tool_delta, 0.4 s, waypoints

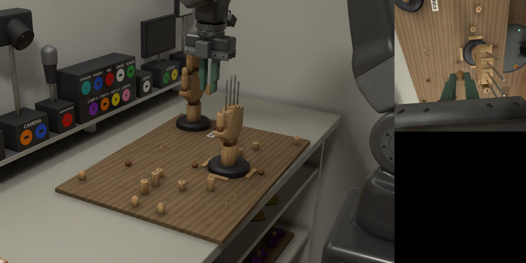R 37 368 1198, 0 100 1, 88 1 -47, 16. Base. Camera 585, 1 38 93, 100 -3 0

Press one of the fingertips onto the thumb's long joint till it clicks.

R453550429500500500485 B500500500
